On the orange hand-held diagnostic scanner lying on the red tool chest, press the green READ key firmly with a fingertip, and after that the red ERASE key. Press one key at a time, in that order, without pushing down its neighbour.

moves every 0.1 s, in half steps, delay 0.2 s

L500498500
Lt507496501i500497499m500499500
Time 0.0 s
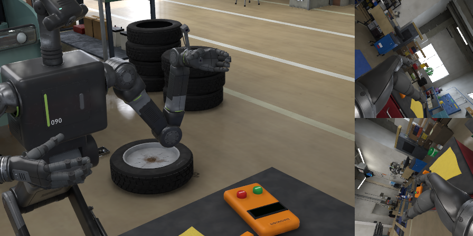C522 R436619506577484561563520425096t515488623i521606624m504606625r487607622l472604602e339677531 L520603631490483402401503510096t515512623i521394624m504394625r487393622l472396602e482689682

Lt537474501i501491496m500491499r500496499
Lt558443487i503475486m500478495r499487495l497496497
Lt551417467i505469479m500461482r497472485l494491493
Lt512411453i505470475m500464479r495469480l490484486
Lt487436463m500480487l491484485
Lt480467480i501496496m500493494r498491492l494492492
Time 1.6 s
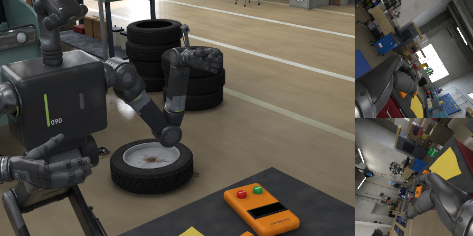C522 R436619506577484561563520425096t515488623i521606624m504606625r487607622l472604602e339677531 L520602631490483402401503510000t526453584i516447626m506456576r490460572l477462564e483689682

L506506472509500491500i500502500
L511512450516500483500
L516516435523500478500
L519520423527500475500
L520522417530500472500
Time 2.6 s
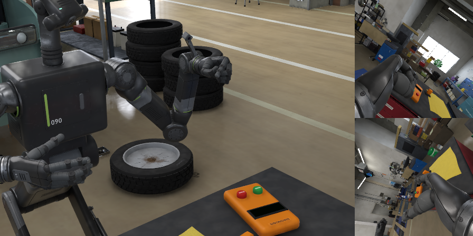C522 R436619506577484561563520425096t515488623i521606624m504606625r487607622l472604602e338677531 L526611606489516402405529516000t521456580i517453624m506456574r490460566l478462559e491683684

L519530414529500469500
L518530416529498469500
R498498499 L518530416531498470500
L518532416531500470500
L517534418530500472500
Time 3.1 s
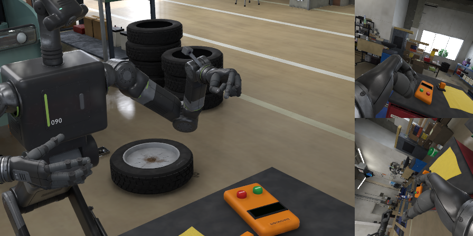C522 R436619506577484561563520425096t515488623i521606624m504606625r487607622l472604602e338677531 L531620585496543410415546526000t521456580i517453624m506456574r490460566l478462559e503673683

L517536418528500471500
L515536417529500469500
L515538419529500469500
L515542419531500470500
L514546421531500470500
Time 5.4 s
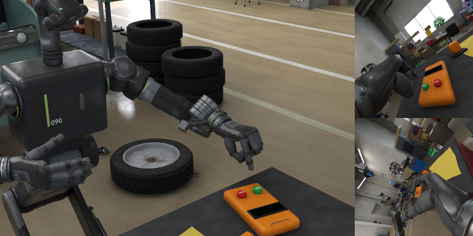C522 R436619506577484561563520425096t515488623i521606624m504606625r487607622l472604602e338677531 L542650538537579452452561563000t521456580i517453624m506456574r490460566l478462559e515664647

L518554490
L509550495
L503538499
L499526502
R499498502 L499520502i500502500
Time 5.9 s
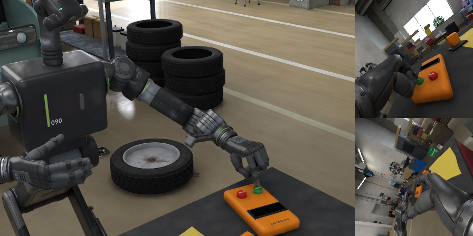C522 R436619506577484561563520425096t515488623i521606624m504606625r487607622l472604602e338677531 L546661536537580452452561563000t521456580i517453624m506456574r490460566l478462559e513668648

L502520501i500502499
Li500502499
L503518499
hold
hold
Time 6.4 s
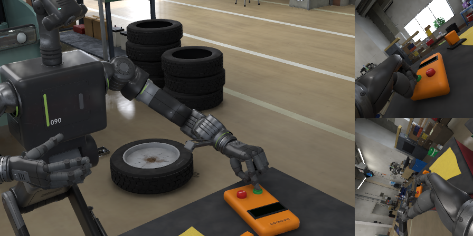C522 R435619506577484561563520425096t515488623i521606624m504606625r487607622l472604602e338677531 L546664536537578450453562562000t521456580i517451625m506456574r490460566l478462559e511670649

L503496499
L501476498
L491464496i500501500
L475462491i500501500
L458476486i500499501e499496478
L449490482i500498501
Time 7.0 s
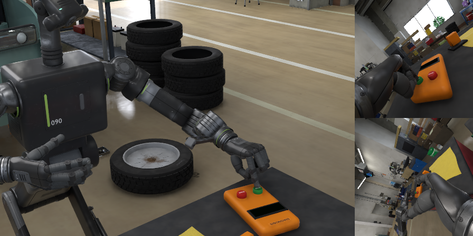C522 R436619506577484561563520425096t515488623i521606624m504606625r487607622l472604602e339677531 L546661536537579452452561563000t521456580i518454624m506456574r490460566l478462559e512668647

L455508484
L466522487
L481528494
L492526499
L498524504
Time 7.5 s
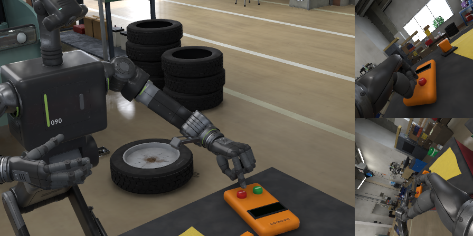C522 R436619506577484561563520425096t515488623i521606624m504606625r487607622l472604602e338677531 L536660531537579452452561563000t521456580i518452625m506456574r490460566l478462559e510670642

L500520504
L501516503
Li500503499
hold
hold
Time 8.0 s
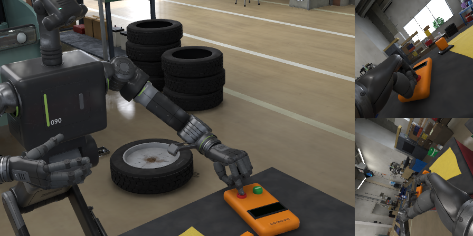C522 R435619506577484561563520425096t515488623i521606624m504606625r487607622l472604602e339677531 L535664531537579451452562563000t521456580i517449626m506456574r490460566l478462559e508672643

L502492501i500504499
L501470503
L495438511i501506498
L486416522
L473406536i500499500e526462496
L464412545i500498501
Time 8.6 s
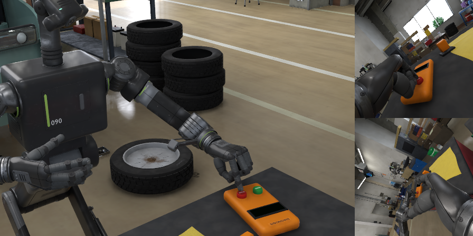C522 R436619505577484561563520425096t515488623i521606624m504606625r487607622l472604602e339677531 L535659532537579452452561563000t521456580i517454624m506456574r490460566l478462559e510670642

L461424553i500498501
L461440553
L466458546i499498501
L474472534
L484486521
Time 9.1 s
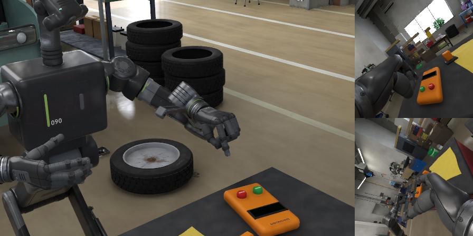C522 R436619506577484561563520425096t515488623i521606624m504606625r487607622l472604602e338677531 L527639542537579451452561563000t521456580i518453624m506456574r490460566l478462559e515663643

L494494508
hold
hold
L499498502
hold
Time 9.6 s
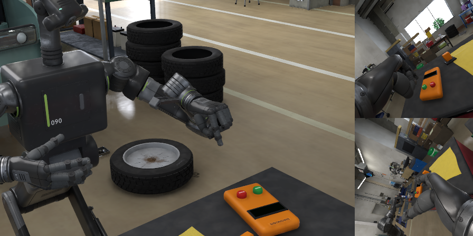C522 R436619506577484561563520425096t515488623i521606624m504606625r487607622l472604602e339677531 L523636547537579452452561563000t521456580i517453624m506456574r490460566l478462559e516662644

hold
hold
hold
hold
hold
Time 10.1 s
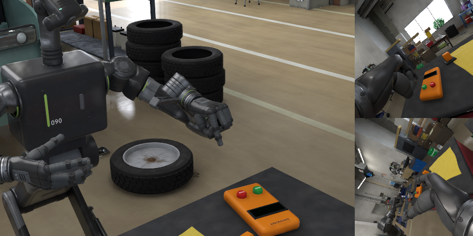C522 R436619506577484561563520425096t515488623i521606624m504606625r487607622l472604602e339677531 L523636547537579452452561563000t521456580i517453624m506456574r490460566l478462559e516662644

hold
hold
hold
hold
hold
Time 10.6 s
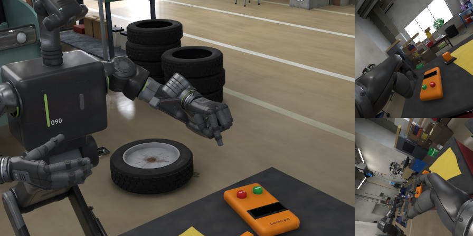C522 R436619506577484561563520425096t515488623i521606624m504606625r487607622l472604602e339677531 L523636547537579452452561563000t521456580i517453624m506456574r490460566l478462559e516662644

done
